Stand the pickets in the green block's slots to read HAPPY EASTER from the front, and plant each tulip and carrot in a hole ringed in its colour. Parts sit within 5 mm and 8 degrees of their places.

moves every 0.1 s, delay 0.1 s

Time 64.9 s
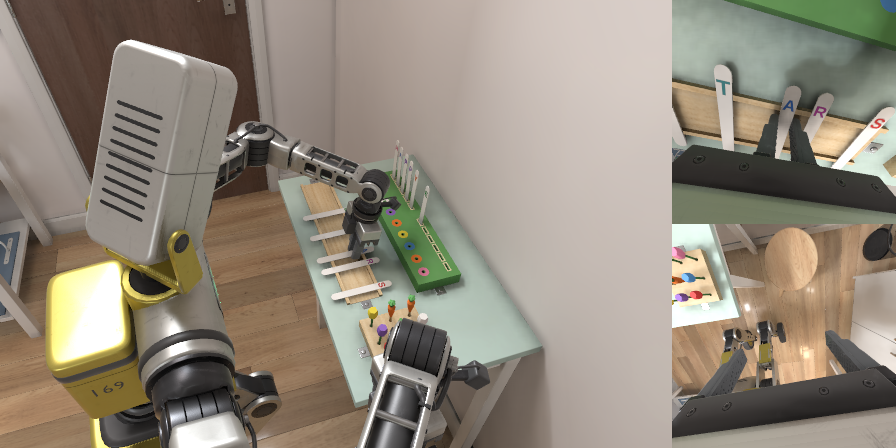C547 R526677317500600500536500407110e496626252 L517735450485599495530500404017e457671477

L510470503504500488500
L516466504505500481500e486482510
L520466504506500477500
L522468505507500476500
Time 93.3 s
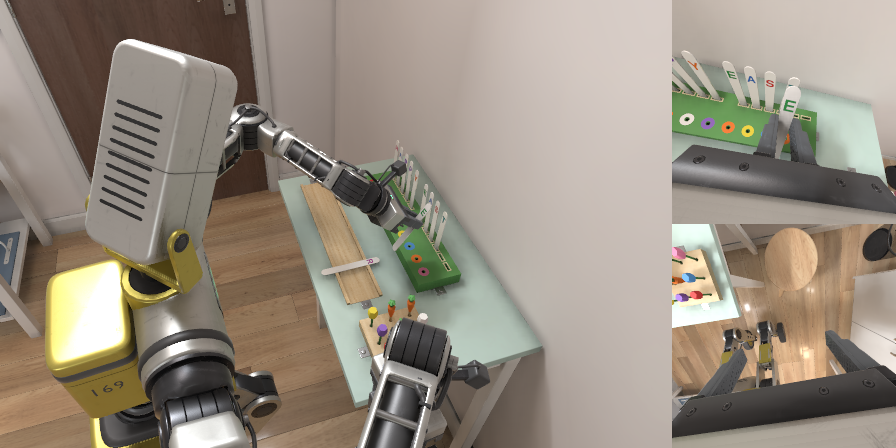C547 R526677317500600500536500407110e496626252 L556702444578558524529500404017e459665477

L531498494507500476500
L525503498507499479500
L518507502506499483500
L511509505504500488500
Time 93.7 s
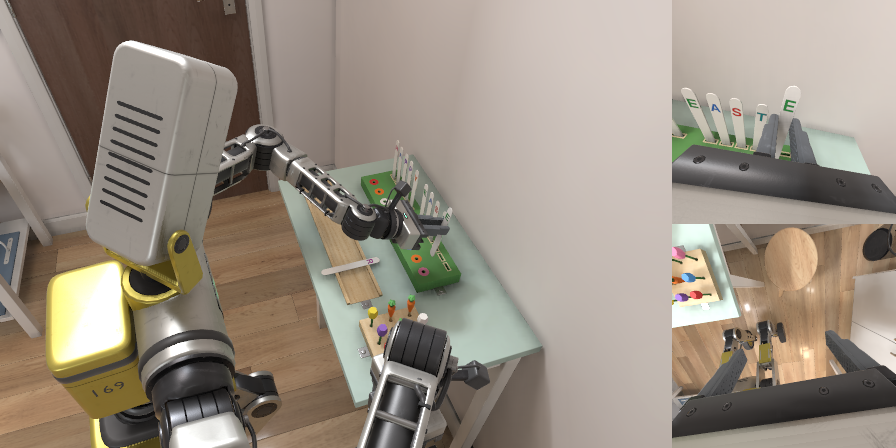C547 R526677317500600500536500407110e496626252 L568702441592527528529499404017e464676472

L505510505502500493500
L501506503501500497500
L500502501
hold
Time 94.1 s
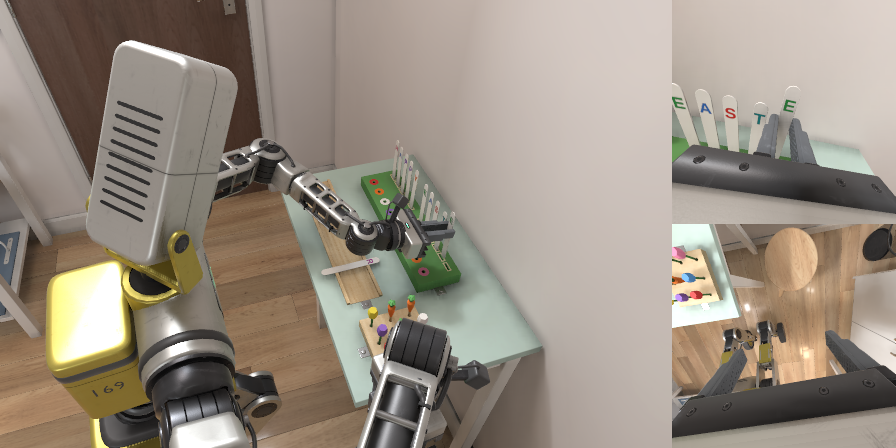C547 R526677317500600500536500407110e496626252 L570705442594517528529499404017e463680471

hold
hold
L500500501500500501500
L500500502
L500502502500500501500
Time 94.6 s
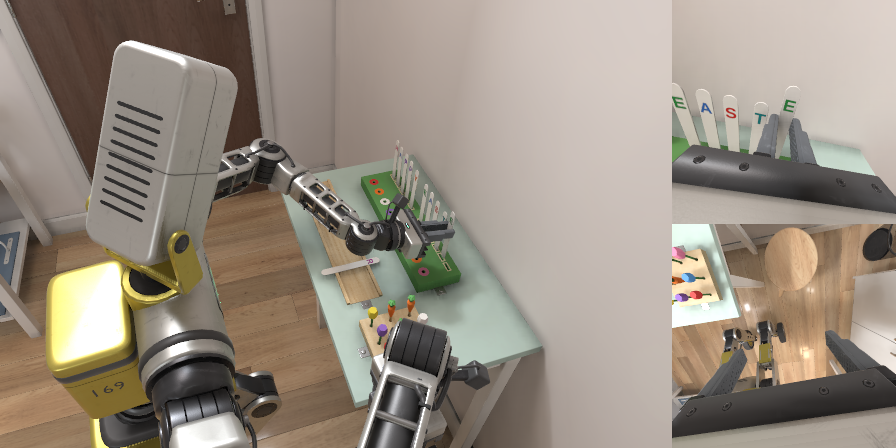C547 R526677317500600500536500407110e496626252 L570705442594518528529499404017e463680471

L500503501e502496500
L500504500e502498499
L500505500
L500506500
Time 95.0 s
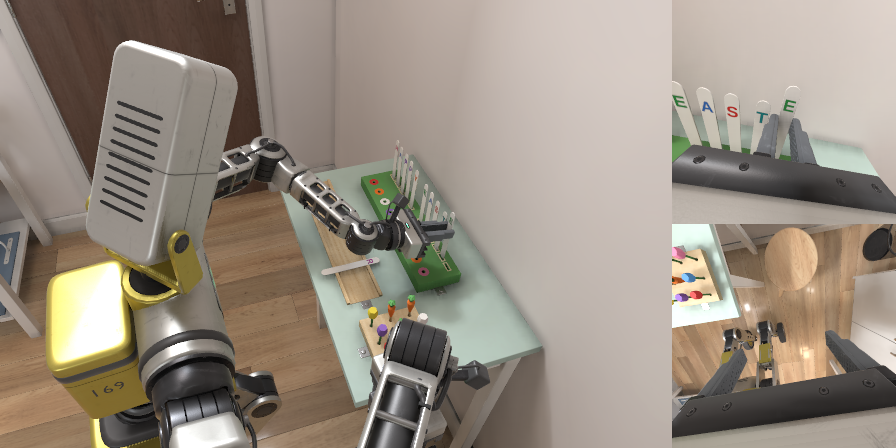C547 R526676317500600500536500407110e496626252 L570706443594519528529500404017e464679471

L500507500
L500508499
L500505499
L500505500
